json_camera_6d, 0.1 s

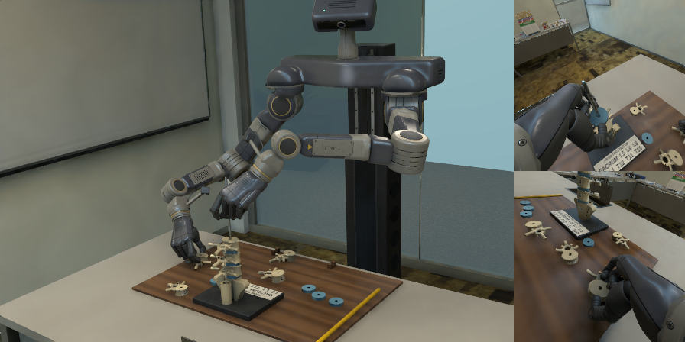R -165 265 1931, 47 87 17, -16 27 -95, 21, tips 17 22 106, 17 71 107, 6 44 71, -10 40 63, -21 39 57. L -71 117 1611, -22 80 56, 77 -21 61, 18, tips 18 -24 107, 17 -69 108, 6 -45 62, -10 -43 56, -22 -42 51. Base. Camera 780, -6 -96 -27
{"right": {"position": [-0.165, 0.265, 1.931], "rotation": [0.868, -0.421, -0.264, -0.157, 0.271, -0.950], "gripper": 0.021, "thumb": [0.017, 0.022, 0.106], "index": [0.017, 0.071, 0.107], "middle": [0.006, 0.044, 0.071], "ring": [-0.010, 0.040, 0.063], "little": [-0.021, 0.039, 0.057]}, "left": {"position": [-0.071, 0.117, 1.611], "rotation": [-0.604, -0.558, 0.569, 0.766, -0.211, 0.607], "gripper": 0.018, "thumb": [0.018, -0.024, 0.107], "index": [0.017, -0.069, 0.108], "middle": [0.006, -0.045, 0.062], "ring": [-0.010, -0.043, 0.056], "little": [-0.022, -0.042, 0.051]}, "base": [0.000, 0.000, 0.000]}

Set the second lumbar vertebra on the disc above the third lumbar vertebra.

{"right": {"position": [-0.165, 0.260, 1.929], "rotation": [0.867, -0.422, -0.264, -0.157, 0.272, -0.949], "gripper": 0.002, "thumb": [0.017, 0.034, 0.103], "index": [0.019, 0.058, 0.103], "middle": [0.006, 0.044, 0.068], "ring": [-0.010, 0.040, 0.060], "little": [-0.020, 0.040, 0.055]}, "left": {"position": [-0.069, 0.153, 1.621], "rotation": [-0.605, -0.558, 0.568, 0.765, -0.211, 0.608], "gripper": 0.003, "thumb": [0.017, -0.027, 0.105], "index": [0.018, -0.062, 0.105], "middle": [0.006, -0.044, 0.063], "ring": [-0.010, -0.043, 0.055], "little": [-0.022, -0.042, 0.051]}, "base": [0.000, 0.000, 0.000]}
